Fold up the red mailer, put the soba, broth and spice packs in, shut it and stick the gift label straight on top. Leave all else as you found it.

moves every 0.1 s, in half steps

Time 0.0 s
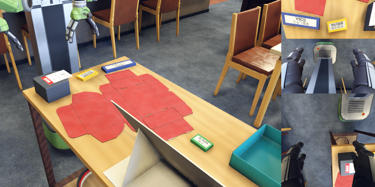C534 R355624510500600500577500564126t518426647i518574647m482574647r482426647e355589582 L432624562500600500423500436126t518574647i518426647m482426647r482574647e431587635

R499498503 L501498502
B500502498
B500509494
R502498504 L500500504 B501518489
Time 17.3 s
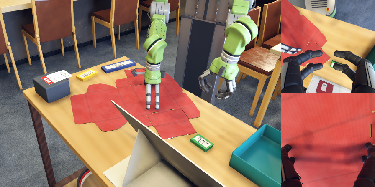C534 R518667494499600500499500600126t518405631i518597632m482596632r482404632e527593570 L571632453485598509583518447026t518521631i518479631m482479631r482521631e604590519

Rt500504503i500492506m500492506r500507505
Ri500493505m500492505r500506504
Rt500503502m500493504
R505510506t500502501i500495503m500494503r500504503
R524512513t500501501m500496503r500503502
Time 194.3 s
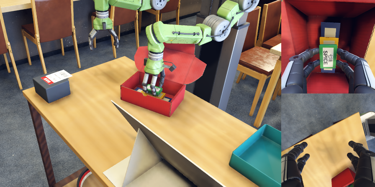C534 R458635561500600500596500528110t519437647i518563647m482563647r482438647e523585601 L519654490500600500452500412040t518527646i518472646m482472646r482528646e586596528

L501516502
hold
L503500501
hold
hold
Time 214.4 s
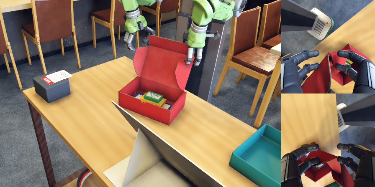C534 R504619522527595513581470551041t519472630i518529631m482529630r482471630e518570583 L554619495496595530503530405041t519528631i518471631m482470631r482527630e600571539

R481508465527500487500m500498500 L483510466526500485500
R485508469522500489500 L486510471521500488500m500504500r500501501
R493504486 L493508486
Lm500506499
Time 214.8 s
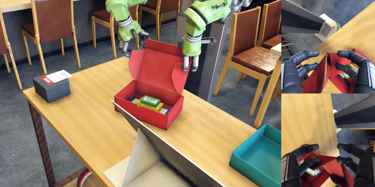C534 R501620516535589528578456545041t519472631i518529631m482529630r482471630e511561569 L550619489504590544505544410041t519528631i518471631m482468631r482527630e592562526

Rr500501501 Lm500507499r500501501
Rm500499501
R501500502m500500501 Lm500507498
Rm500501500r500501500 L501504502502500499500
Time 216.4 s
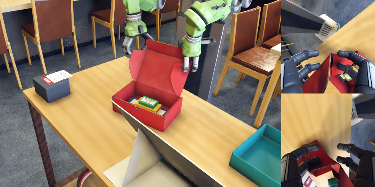C534 R503625516516598489585492553041t519472631i518529631m482529631r482472630e522583592 L551620490504590544505543410041t519528631i518471631m482474630r482530631e592562526

R518502478466502517500 Lr500496499
R529498473471502514500 Lr500496499
R535498472478500511500 L501500502m500501499
R531498478487500506500 Lm500501500r500496499
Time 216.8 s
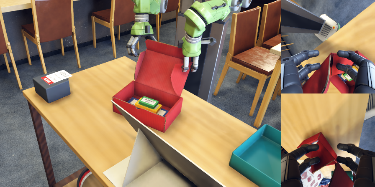C534 R508625510506595469585512551041t519472631i518529631m482529631r482470631e526590600 L551620490504590544506543410041t519528631i518471631m482474630r482529630e592563526

R517498489495500503500 Lm500501500
Rr500502500 Lm500500501
Lm500499500r500497500
Rm500499499
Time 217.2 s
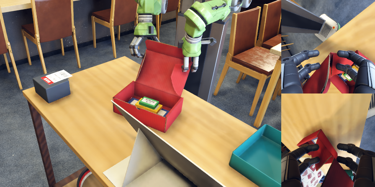C534 R510625508504594466585514550041t519472630i518529631m482529631r482470631e526590600 L551620490504590544505543410041t519528631i518471631m482473631r482528630e592563526

Rm500495503r500505503
Lr500498500
Rm500494503
Rm500494503
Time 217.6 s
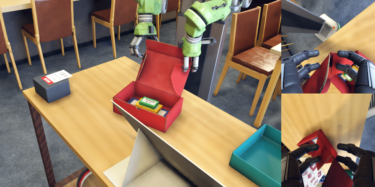C534 R510625508505594466585514551041t519472630i518529631m482528634r482472634e526590600 L551620490504590544506544410041t519528631i518471631m482472630r482528630e592563526

Rm500494503 Lr500499500
hold
Rm500494503
hold
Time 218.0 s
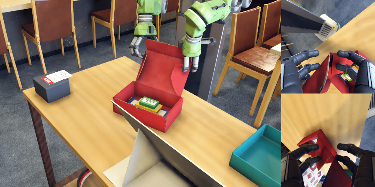C534 R510625508505594466585514551041t519472631i518529631m482526639r482472634e526590600 L551620490504590544506543410041t519528631i518471631m482472630r482528630e592563526

hold
hold
R505500497499496503500 Lr500500501
R510500493497494504500
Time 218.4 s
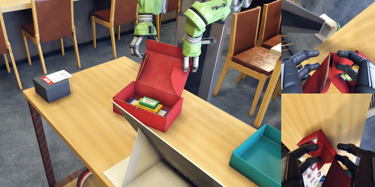C534 R510625508504594466585514551041t519472631i518529631m482525641r482473634e526590600 L551620490504590544506543410041t519528631i518471631m482472630r482528630e592563526

R513498491497492504500
R514496493497492504500
R514496493498492505500 Lm500499500
R514496493498492505500 Lr500500499
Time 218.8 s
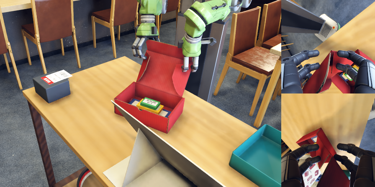C534 R512625506503594465581518556041t519472631i518529631m482522640r482472635e526591600 L551620490504590544506543410041t519528631i518471631m482471630r482528631e592563526

R514496493497492504500
R514498493497494504500
Lm500501500
R506498499498498501500
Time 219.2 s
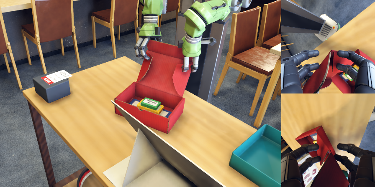C534 R514625505502593464578521559041t519472631i518529631m482522641r482473634e527591600 L551620490504590544506543410041t519528631i518471631m482471630r482529630e592563526

hold
Lr500499501
Rm500494502r500506503
hold
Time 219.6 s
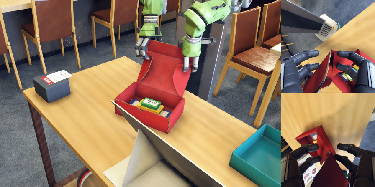C534 R514625505502593463578521559041t519472631i518529631m482522641r482474635e527591600 L551620490504590544506543410041t519529631i518471631m482471631r482529630e592563526

Rr500505502
Rm500494499r500503500
Lm500502500
hold
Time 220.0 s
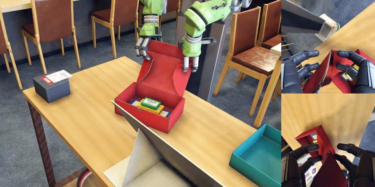C534 R515625505503593463578521559041t519472631i518529631m482521643r482476637e527591600 L551620490504590544505543410041t519529631i518471631m482471631r482529631e592563526

Rm499495499
hold
Lt499500500
hold
hold
Lr500495503
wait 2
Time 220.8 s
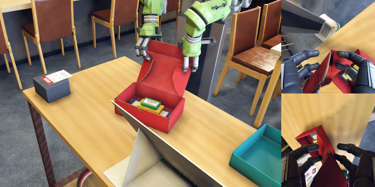C534 R515625505503593463578521559041t519472631i518529631m482521643r482476637e527591600 L551620490504590544505543410041t518529631i518471631m482471631r482528632e592563526

Lm500502500
hold
hold
Lm499502500
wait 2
Lr500494503
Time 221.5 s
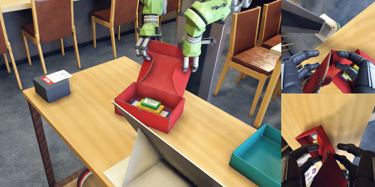C534 R515625505503593463578521559041t519472631i518529631m482521643r482476637e527591600 L551620490504590544505543410041t518529631i518471631m482471631r482526634e592563526

hold
Lr500495502
Lm500503500
hold
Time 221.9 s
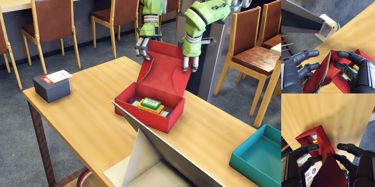C534 R515625505503593463578521559041t519472631i518529631m482521643r482476637e527591600 L551620490504590544505543410041t518529631i518471631m482472631r482523637e592563526

hold
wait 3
L514502497t501500500m500500499r500506492
L529502490r500507491
R501500502 L543504483m500499499r500508491
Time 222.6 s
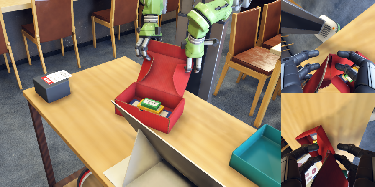C534 R515625505503593463578521559041t519472631i518529631m482521643r482476637e527591600 L555620488504590544506544410041t518528631i518471631m482472631r482527629e593562526

R502502504496500502500 L556504477r500506495
R504504507493500504500 L566504467r500503498
R505506511493502504500 L567502454496502500500r500499503
R504506509493502504500 L539504430487508504500
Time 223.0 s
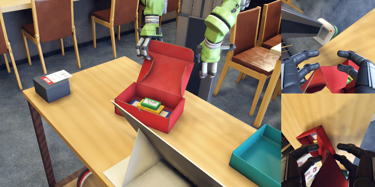C534 R515625506500591459577526558041t519472631i518529631m482520643r482476637e527592603 L568622479503591542504542409041t519529631i518471631m482471630r482531628e598561524

R504506507493500504500 L505506411478514509500r500497503
R503504505495500503500 L482506400471518510500r500498502
L473506400470520510500r500499501
L468506402470520512500
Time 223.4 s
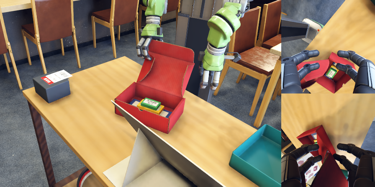C534 R516626507499590456577529557041t519472631i518529631m482520643r482476637e528593607 L565623460501596527491527404041t519529631i518471631m482471630r482529631e595565514

L463506407470520512500
L444514427470522512500
L422522449471524514500
L408528467473526513500
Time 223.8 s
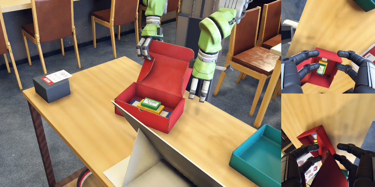C534 R516626507499590456577529557041t519472631i518529631m482520643r482476637e528593607 L554627443496599509474508404041t519529631i518471631m482471630r482529631e590569507

L399528476473526513500
L400532482475524512500m500501500
L403538488477522511500
L416544497482518509500
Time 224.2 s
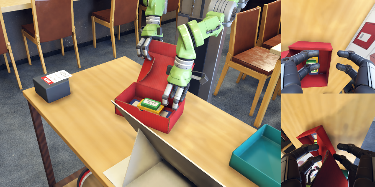C534 R516626507499590456577529557041t519472631i518529631m482520643r482476637e528593607 L531636438489599493455489411041t519529631i518471631m482472630r482529631e581573507

L429546506487512506500
L445542511491506504500
L459534511493504504500
L478520509
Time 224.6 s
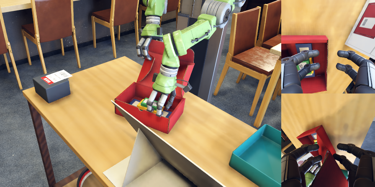C534 R516626507499590456577529557041t519472631i518529631m482520643r482476637e528593607 L520644439486598489451483414041t519529631i518471631m482472630r482529631e576574507

L491506504
hold
hold
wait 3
L501496502
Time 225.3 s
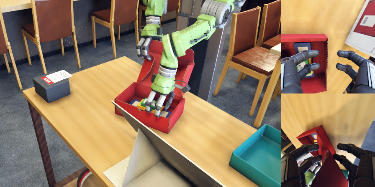C534 R516626507499590456577528557041t519472631i518529631m482520643r482476637e528593607 L520645439486598488451483414041t519529631i518471631m482472630r482529631e576574508

hold
hold
hold
L502512504t500495500i500505500m500505500r500495500
L502526504502500499500
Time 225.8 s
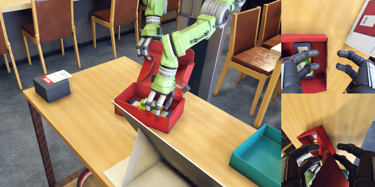C534 R516626507499590456577529557041t519472631i518529631m482520643r482476637e528593607 L520645439486598488451483414040t519528631i518472631m482473630r482528631e576575508

L503534505503500496500i500505500m500505500r500495500
L504532503t500498500i500505500m500505500r500495500
L503532505501500497500t500498500i500505500m500505500r500495500
L502528504t500498500i500505500m500505500r500495500
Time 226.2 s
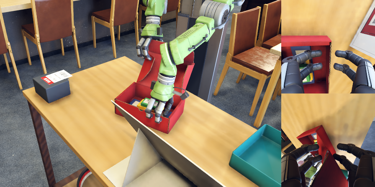C534 R516626507499590456577529557041t519472631i518529631m482520643r482476637e528593607 L520653440488599490451485414028t519523631i518479631m482479630r482521631e574574506

L502518504502500499500t500497500i500505500m500505500r500495500
Lt500496500i500505500m500505500r500495500
Lt500496500i500505500m500505500r500495500
Lt500496500i500505500m500505500r500495500
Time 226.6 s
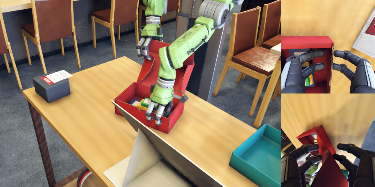C534 R516626507499590456577528557041t519472631i518529631m482520643r482476637e528593607 L520655440489599491451486414020t519519631i518484631m482484630r482516631e573574505

Lt500496500i500505500m500505500r500495500
Lt500496500i500505500m500505500r500500499
Lt500496500i500505500m500505500r500501500
Lt500495500i500505500m500505500
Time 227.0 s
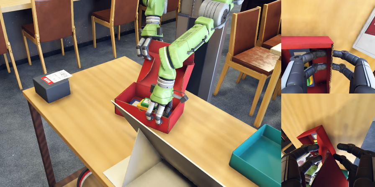C534 R516626507499590456577528557041t519472631i518529631m482520643r482476637e528593607 L520655440489599491451486414008t519514631i518490631m482491631r482514631e573574505

Lt500495500i500505500m500505500
Lt500499498i500502498m500502498r500497498
Lt500496496i500507495m500506495r500491495
Lt500492494i500511492m500510492r500486492
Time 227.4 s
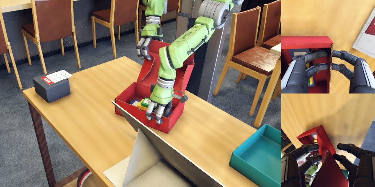C534 R516626507499590456577528557041t519472631i518529631m482520643r482476637e528593607 L520655440489599491451486414001t519512630i518495629m482495629r482512629e573574505

Lt500491494i500511492m500511492r500486492
Lt500492495m500510494r500488493
Li500511493
hold
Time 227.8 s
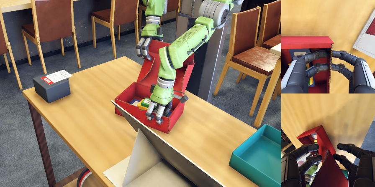C534 R516626507499590456577528557041t519472631i518529631m482520643r482476637e528593607 L520655440489599491451487414000t519510630i518495628m482496628r482511629e573574505

R495498504502502499500t500504499i500495498m500517501r500491500
R487496511507506496500t500508498i500490496m500509500r500498499
R481494516513508494500t500511497i500485494m500498498r500506497
R481494516514508493500t500508497m500490497r500511496
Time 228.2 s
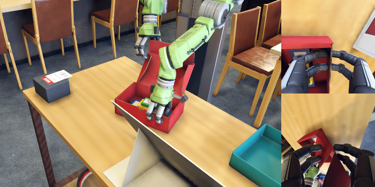C534 R513626509500592461580524556025t519479629i518520628m482529644r482473637e528592605 L520655440489599491451487414000t519510629i518495628m482496628r482511629e573574505

R479494517514508493500t500505499i500494498m500492495r500508495
R480494519513510491500t500489503i500513505m500506488r500494494 L503498505
R483490515513508491500m500510486r500491494 L504498513
R487484509516504492500i500512504m500508485r500490496 L506498522
